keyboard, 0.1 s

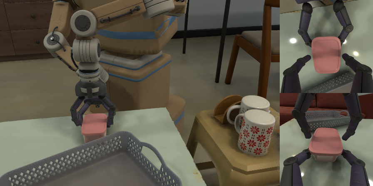R -151 494 740, 7 38 -92, -100 0 -8, 62, tips 0 -41 146, 0 37 147. L -148 463 710, 0 100 0, 100 0 6, 87, tips 0 52 146, 0 -51 146. Camera 519, 0 45 89, 100 1 0

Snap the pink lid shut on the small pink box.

R> x15 L> r3
